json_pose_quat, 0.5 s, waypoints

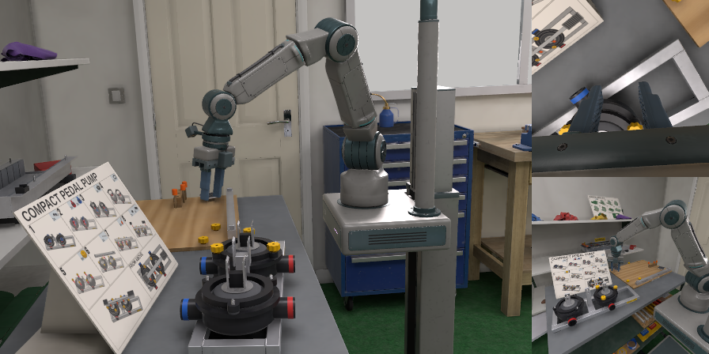R 511 272 1055, 15 -1 -99, -59 -80 -8, 38. Base. Camera 434 1627 1399, -5 -97 -22, -100 6 -4
{"arm": {"position": [0.511, 0.272, 1.055], "rotation": [0.020, -0.946, 0.315, -0.072], "gripper": 0.038}, "base": [0.000, 0.000, 0.000]}

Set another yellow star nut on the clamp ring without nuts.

{"arm": {"position": [0.639, 0.114, 1.019], "rotation": [0.032, -0.971, 0.178, -0.153]}}
